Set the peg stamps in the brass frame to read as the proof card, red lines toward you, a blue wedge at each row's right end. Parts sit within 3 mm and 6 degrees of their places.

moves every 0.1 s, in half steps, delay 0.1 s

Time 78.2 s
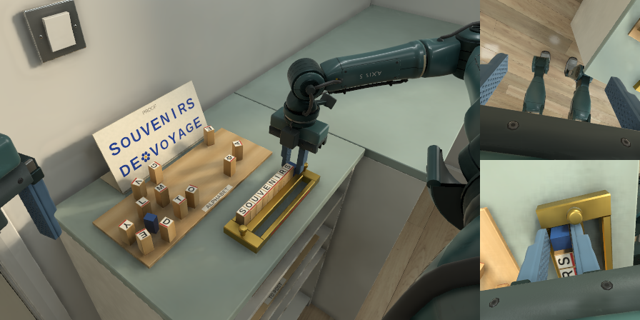C541 R530633395500600500580500440028e605563396 L450572288500600499538501592110e464528216

hold
R500488500
R500466500
R493454495500506500500
R480458486500514500500
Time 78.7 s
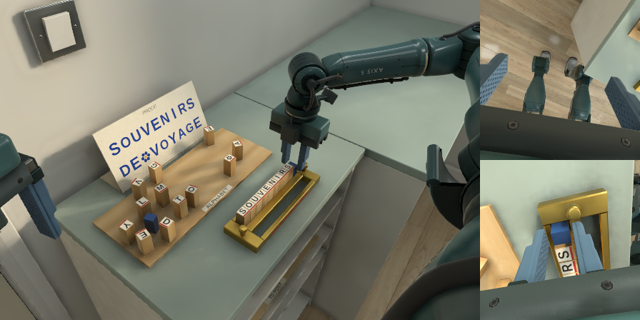C541 R530629395500600500580500440028e605563396 L450572288500600499538501592110e464528216

R458472469500528500500
R433482450500544500500
R419492438501554498500e401460521
R413496436501558498500e392452515
R412498437502560501500
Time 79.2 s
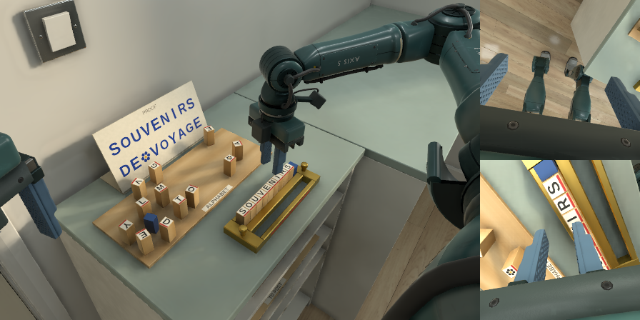C541 R515623384501600500554500416028e591557400 L450572288500600499538501592110e464528216

R413500436502560501500
R414500434500560500500
R413498436500560500500
R413498436500560500500
R412498433501560503500
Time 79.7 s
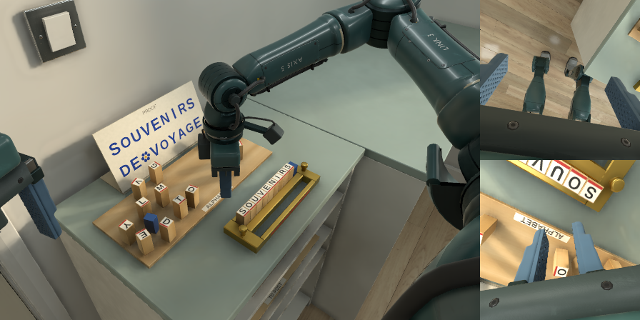C541 R492623366501600500502500400028e561549398 L450572288500600499538501592110e464528216

R413500436501560503500e401486457
R418500440500556500500
R432500449500546500500
R454500464501532503500
R475500482501518503500
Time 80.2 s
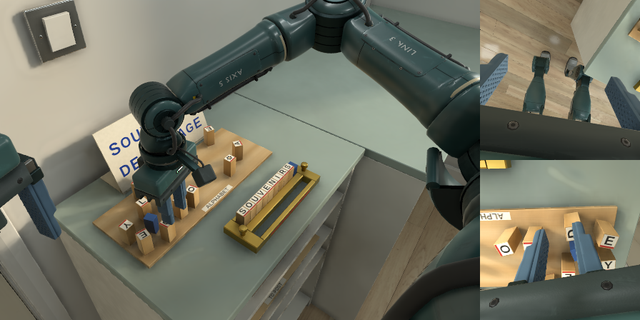C541 R471623350501600500456500410028e536547387 L450572288500600499538501592110e464528216

R489500494
hold
hold
R501508498500498500500
R501518498500496500500
R501526498500496500500
